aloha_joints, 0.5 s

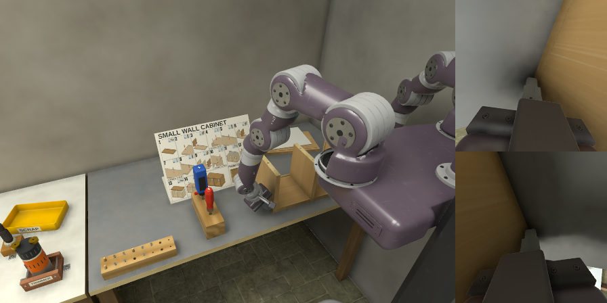R joints 26 89 34 50 69 34 -80, 401 -223 818, 14 52 -85, -19 -82 -53, 0. L joints 16 82 60 24 67 36 -68, 408 163 818, 13 -53 -84, 14 -83 54, 0. Torso joints 961. Base. Camera -297 594 1659, 77 -29 -57, -36 -93 -2
[0.281, 1.431, 1.040, 0.416, 1.165, 0.630, -1.193, 0.00, 0.453, 1.550, 0.592, 0.875, 1.204, 0.598, -1.392, 0.00, 0.961, 0.000, 0.000, 0.000]

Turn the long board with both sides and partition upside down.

[0.311, 1.179, 1.234, 0.572, 1.161, 0.626, -1.202, 0.00, 0.465, 1.392, 0.626, 1.115, 1.208, 0.585, -1.423, 0.00, 0.963, 0.000, 0.000, 0.000]
